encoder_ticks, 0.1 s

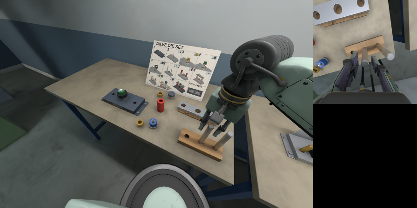R joints 103 107 -53 131 -52 104 -106, 463 -142 145, 0 0 -100, -58 -82 0, 36. Torso joints 620. Base. Head 10 46. Camera 236 14 470, 69 12 -72, 17 -99 0
3215,3260,1446,3541,1456,3235,846,36,620,0,0,2048,2160,2569

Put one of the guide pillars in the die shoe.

3221,3256,1432,3555,1444,3221,844,25,619,0,0,2048,2160,2569
